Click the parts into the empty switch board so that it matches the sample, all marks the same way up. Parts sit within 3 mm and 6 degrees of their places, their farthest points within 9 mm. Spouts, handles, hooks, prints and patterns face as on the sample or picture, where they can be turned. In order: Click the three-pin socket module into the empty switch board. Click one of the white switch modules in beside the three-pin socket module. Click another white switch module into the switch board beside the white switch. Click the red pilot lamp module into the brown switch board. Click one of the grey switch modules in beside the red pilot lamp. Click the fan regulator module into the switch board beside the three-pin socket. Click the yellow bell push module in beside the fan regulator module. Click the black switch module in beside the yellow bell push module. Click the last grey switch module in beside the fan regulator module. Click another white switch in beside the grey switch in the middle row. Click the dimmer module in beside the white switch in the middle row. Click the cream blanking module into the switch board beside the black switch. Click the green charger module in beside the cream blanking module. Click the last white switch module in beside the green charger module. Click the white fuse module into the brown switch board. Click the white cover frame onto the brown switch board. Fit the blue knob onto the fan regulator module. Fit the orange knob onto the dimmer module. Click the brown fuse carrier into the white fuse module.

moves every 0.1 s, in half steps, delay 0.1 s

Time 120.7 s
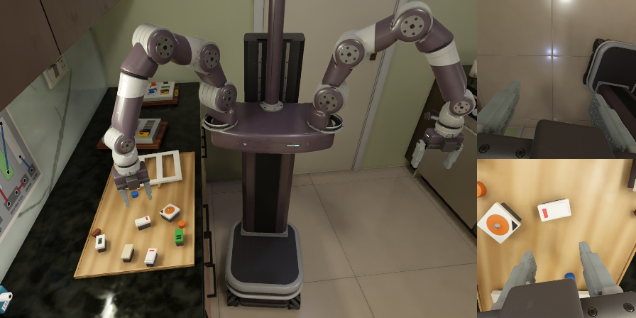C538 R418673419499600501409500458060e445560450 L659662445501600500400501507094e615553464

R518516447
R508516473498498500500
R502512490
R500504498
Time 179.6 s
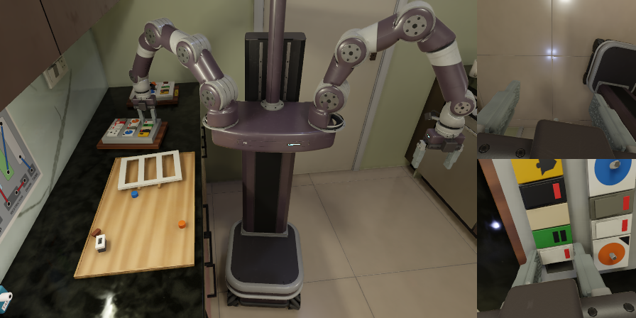C538 R393680558499600500400499502045e430574528 L659662445500600500400500507094e616553464

R500510498
R500496498
R500494498
hold
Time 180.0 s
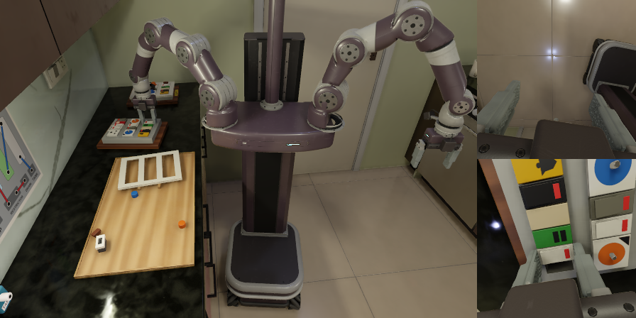C538 R393680558499600500400499502044e431573528 L658662446501600500400501507094e616553464

hold
R500494498500500498510
R500494498500500498509
hold
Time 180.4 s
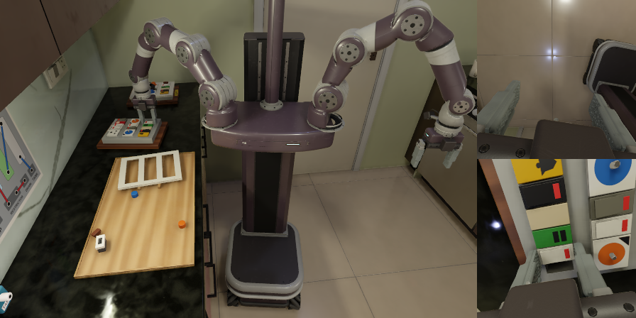C538 R393680558499600500400499502054e431573528 L658662446501600500400501507094e616553464

hold
R501496496
R501480494
R501466484500500500506
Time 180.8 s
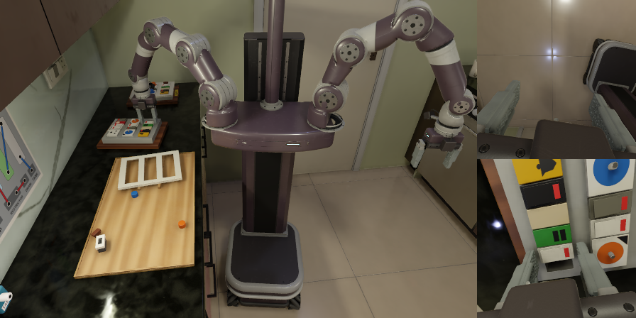C538 R393678557500600500400500502053e431572527 L658662446501600500400501507094e616553464

R501468449500502500500
R501480410500506500500
R501490392500510500500
R502496388500516500500
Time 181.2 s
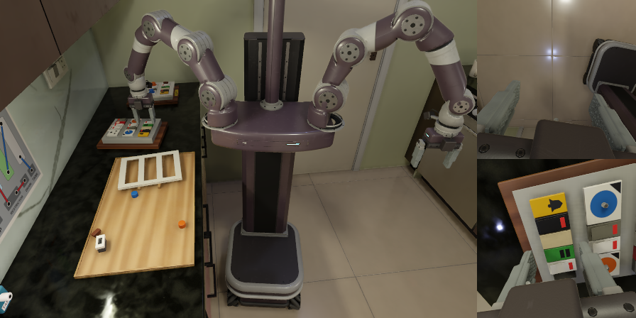C538 R393673541499600501400499506059e432564517 L659662445501600500400501507094e616553464

R502500388498520498500
R502500390498524500500
R502500390498526500500
R504498388498528500500
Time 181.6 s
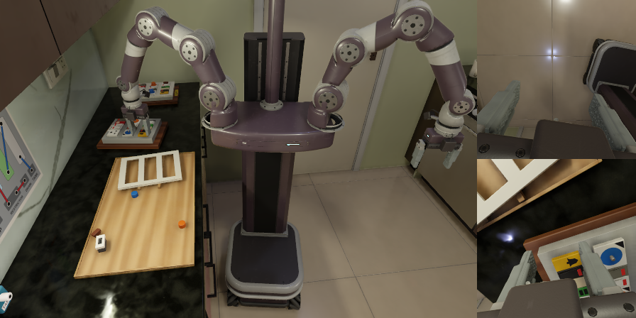C538 R393673520500600501402500521059e432561508 L658662445501600500400501507094e616553464

R504500390500528500500
R502500390500530500500
R500500389498530500500
R502500390498528500500
